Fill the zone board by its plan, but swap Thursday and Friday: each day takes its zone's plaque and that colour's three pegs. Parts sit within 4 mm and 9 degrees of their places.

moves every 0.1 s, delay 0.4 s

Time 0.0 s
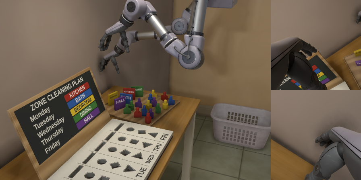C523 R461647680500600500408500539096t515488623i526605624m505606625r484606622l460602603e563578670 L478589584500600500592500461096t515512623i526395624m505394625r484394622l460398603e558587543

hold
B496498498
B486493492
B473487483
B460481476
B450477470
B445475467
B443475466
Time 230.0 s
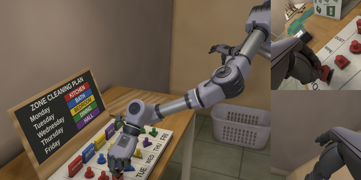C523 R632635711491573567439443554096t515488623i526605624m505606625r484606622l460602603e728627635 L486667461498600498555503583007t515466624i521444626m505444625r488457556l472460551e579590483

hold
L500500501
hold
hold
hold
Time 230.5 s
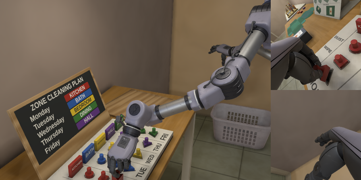C523 R632635711491573567439443554096t515488623i526605624m505606625r484606622l460602603e728627635 L485667461497600497555504583007t515466624i521444626m505444625r488457556l472460551e579592484

L501502501501500500500t504480493
L501504501502500500500
L501505501
L501505501
L500505501
L500505500
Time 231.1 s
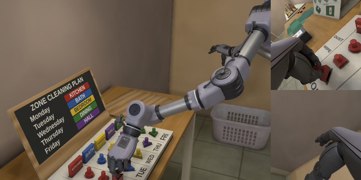C523 R632635711491573567439443554096t515488623i526605624m505606625r484606622l460602603e728627635 L486668461497600498555503583007t515466624i521444626m505444625r488457556l472460551e579592484

L500505500
L500506500
L500506500
L500506500
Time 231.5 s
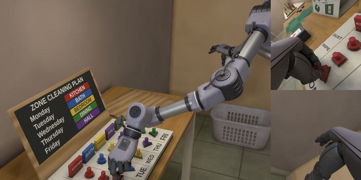C523 R632635711491573567439443554096t515488623i526605624m505606625r484606622l460602603e728627635 L486670462497600499555502583007t516467624i521444626m505444625r488457556l472460551e579593485

L500505500t501490497i499506498m500504498
L500505500t500501500i500501500m500501500
L500504501i500499500m500499500
hold
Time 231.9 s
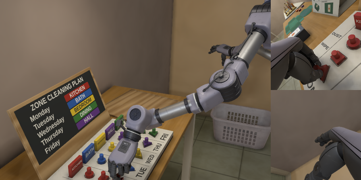C523 R632635711491573567439443554096t515488623i526605624m505606625r484606622l460602603e728627635 L486672462498600499555502583007t516467624i521444626m505444625r488457556l472460551e579596487

L500500500t501500500i500499500m500499500
Lt500501500i500499500m500498500
Lt500505500i501495500m500494500
Lt500508500i501488500m500489500r500502505l500501504
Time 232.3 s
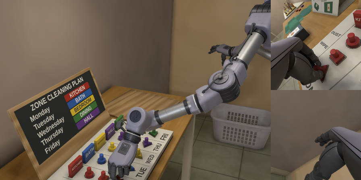C523 R632635711491573567439443554096t515488623i526605624m505606625r484606622l460602603e728627635 L486674462497600499555502583011t515469624i521443626m505443625r488457556l472460551e579597489

Lt500505500i501491499m500492500r500501505l501502505
Lt500501500i500495499r500500506l501502507
L500499500t499498500r500501506
L500493500i500501500l500500503
L500485499r500501503
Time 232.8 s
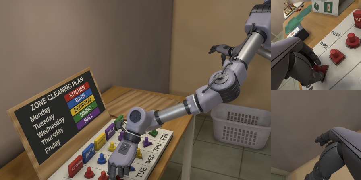C523 R632635711491573567439443554096t515488623i526605624m505606625r484606622l460602603e728627635 L486674462497600499555502583021t516473624i522437626m505437625r488458557l472461552e579597489

L500472499l500500501
L500460500500499500500t500502500i500498500m500499500r500500501
L500458502501495500500t500505500i501495500m500495500
L501461505501491499500t500508500i501491500m500492500
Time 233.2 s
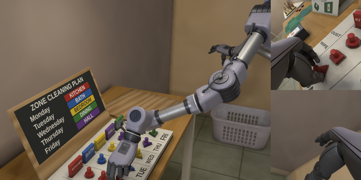C523 R632635711491573567439443554096t515488623i526605624m505606625r484606622l460602603e728627635 L486673462497600499555502583026t515474625i522433625m505433625r489460565l473463558e579596488

L502472508501487498500t500510500i501490500m500489500
L503481509501484498500t500510500i501490500m500490500
L504491509501484498500
L505496509501486499500t500504500
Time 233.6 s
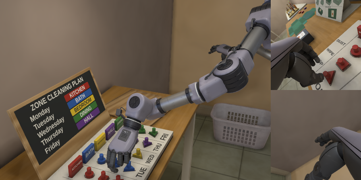C523 R632635711491573567439443554096t515488623i526605624m505606625r484606622l460602603e728627635 L486658461497600499553503585029t515475625i522431625m505431625r489460566l473463559e578580477

L505500510500489499500
L504500509500493499500
L503500506
hold
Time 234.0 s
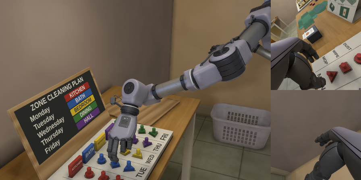C523 R632635711491573567439443554096t515488623i526605624m505606625r484606622l460602603e728627635 L487650465499600500534501594052t515486625i524419625m505419625r489460566l473463559e574574477

L500500500
hold
hold
hold
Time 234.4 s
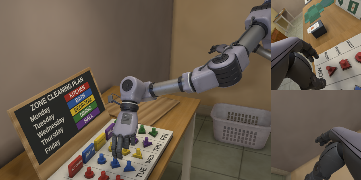C523 R632635711491573567439443554096t515488623i526605624m505606625r484606622l460602603e728627635 L489650468500600500523500597054t515488625i524419625m505418625r489460566l473463559e574579479

hold
hold
hold
hold
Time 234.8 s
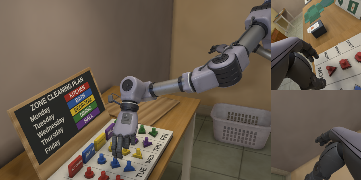C523 R632635711491573567439443554096t515488623i526605624m505606625r484606622l460602603e728627635 L489650469500600500524500597054t515488625i524419625m505418625r489460566l473463559e574579479

hold
hold
hold
hold
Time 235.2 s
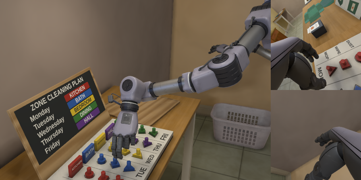C523 R632635711491573567439443554096t515488623i526605624m505606625r484606622l460602603e728627635 L489650468500600500524500597054t515488625i524419625m505418625r489460566l473463559e574579479

hold
hold
hold
hold
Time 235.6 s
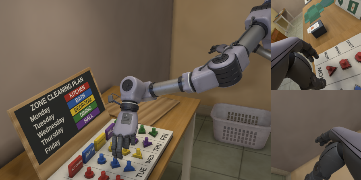C523 R632635711491573567439443554096t515488623i526605624m505606625r484606622l460602603e728627635 L489650468500600500524500597054t515488625i524419625m505418625r489460566l473463559e574579479

done
